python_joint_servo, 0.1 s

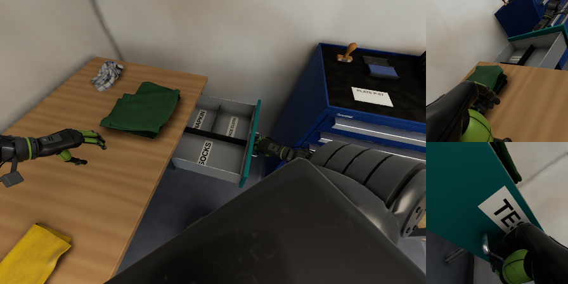R joints -34 54 -9 83 14 22 15, 314 -443 665, 46 -4 -89, 80 45 39, 0, tips 13 44 122, 21 50 123, 4 53 125, -13 64 125, -27 58 109. L joints 99 47 -127 84 -21 37 96, 517 174 901, 4 -19 -98, -24 95 -20, 60, tips 15 -9 124, 21 -84 125, 4 -84 125, -13 -85 122, -28 -87 109. Torso joints 428. Base. Head -31 57. Camera 83 -39 1383, 46 -28 -84, -52 -85 0
right.servo_j([-0.602, 0.949, -0.160, 1.447, 0.249, 0.382, 0.267])
right.gripper.move(0.000)
right.move_thumb(0.013, 0.044, 0.122)
right.move_index(0.021, 0.050, 0.123)
right.move_middle(0.004, 0.053, 0.125)
right.move_ring(-0.013, 0.064, 0.125)
right.move_little(-0.027, 0.058, 0.109)
left.servo_j([1.730, 0.814, -2.213, 1.467, -0.364, 0.650, 1.674])
left.gripper.move(0.060)
left.move_thumb(0.015, -0.009, 0.124)
left.move_index(0.021, -0.084, 0.125)
left.move_middle(0.004, -0.084, 0.125)
left.move_ring(-0.013, -0.085, 0.122)
left.move_little(-0.028, -0.087, 0.109)
torso.move(0.428)
base.move(0.000, 0.000, 0.000)
head.move(-0.548, 1.001)

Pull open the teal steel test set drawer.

right.servo_j([-0.647, 0.930, -0.105, 1.472, 0.260, 0.374, 0.242])
right.move_thumb(0.019, 0.067, 0.111)
right.move_index(0.020, 0.041, 0.118)
right.move_middle(0.004, 0.046, 0.121)
right.move_ring(-0.012, 0.050, 0.120)
left.servo_j([1.730, 0.816, -2.213, 1.468, -0.364, 0.650, 1.673])
left.move_thumb(0.015, -0.010, 0.124)
left.move_ring(-0.012, -0.085, 0.122)
left.move_little(-0.028, -0.086, 0.109)
